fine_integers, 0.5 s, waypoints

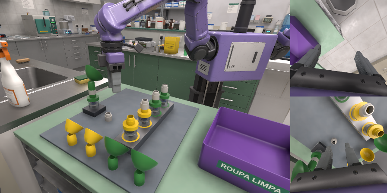R 296 -663 160, 1 1 -100, 97 25 1, 37. L 423 18 282, 0 0 -100, 0 100 0, 94. Base. Camera 810 -666 371, -88 19 -44, 20 98 4
29601,-66347,15983,19189,24857,122,3689,42315,1772,28232,-4,31408,-15,9400,0,0,0

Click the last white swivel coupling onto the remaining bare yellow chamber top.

27543,-69434,8017,19171,24844,21,3689,42328,1793,28225,-5,31409,-10,9400,8,1,-2
